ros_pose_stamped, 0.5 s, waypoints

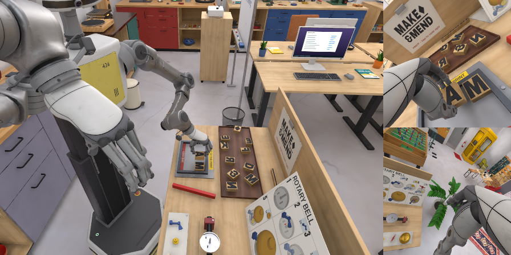R 597 -315 1483, 0 0 -100, 100 0 0, 104, tips 9 -10 133, 25 112 135, 7 113 135, -11 113 131. L 432 268 923, 0 0 -100, -87 -50 0, 46, tips 13 -17 134, 25 -79 136, 7 -79 135, -11 -46 60. Base. Camera 852 -476 1776, -42 66 -62, 84 54 0
right_pose: {position: {x: 0.5968, y: -0.3145, z: 1.4835}, orientation: {x: -0.707, y: -0.707, z: 0.001, w: 0.001}}
right_gripper: {position: 0.1037}
right_thumb: {thumb_x: 0.0088, thumb_y: -0.0100, thumb_z: 0.1331}
right_index: {index_x: 0.0249, index_y: 0.1122, index_z: 0.1349}
right_middle: {middle_x: 0.0065, middle_y: 0.1127, middle_z: 0.1353}
right_ring: {ring_x: -0.0114, ring_y: 0.1131, ring_z: 0.1314}
left_pose: {position: {x: 0.4320, y: 0.2678, z: 0.9232}, orientation: {x: -0.865, y: 0.502, z: 0.002, w: 0.000}}
left_gripper: {position: 0.0457}
left_thumb: {thumb_x: 0.0131, thumb_y: -0.0171, thumb_z: 0.1339}
left_index: {index_x: 0.0255, index_y: -0.0790, index_z: 0.1355}
left_middle: {middle_x: 0.0067, middle_y: -0.0789, middle_z: 0.1352}
left_ring: {ring_x: -0.0111, ring_y: -0.0464, ring_z: 0.0600}
base: {forward: 0.0000, left: 0.0000, turn_left: 0.000}

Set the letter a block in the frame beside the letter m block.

right_pose: {position: {x: 0.5972, y: -0.3151, z: 1.4840}, orientation: {x: -0.707, y: -0.707, z: 0.000, w: 0.001}}
left_pose: {position: {x: 0.4337, y: 0.2689, z: 0.9192}, orientation: {x: -0.865, y: 0.502, z: 0.001, w: 0.000}}
left_gripper: {position: 0.0316}
left_thumb: {thumb_x: 0.0121, thumb_y: -0.0330, thumb_z: 0.1311}
left_index: {index_x: 0.0248, index_y: -0.0715, index_z: 0.1343}
left_middle: {middle_x: 0.0061, middle_y: -0.0714, middle_z: 0.1332}
left_ring: {ring_x: -0.0111, ring_y: -0.0462, ring_z: 0.0598}
base: {forward: -0.0001, left: 0.0004, turn_left: -0.001}
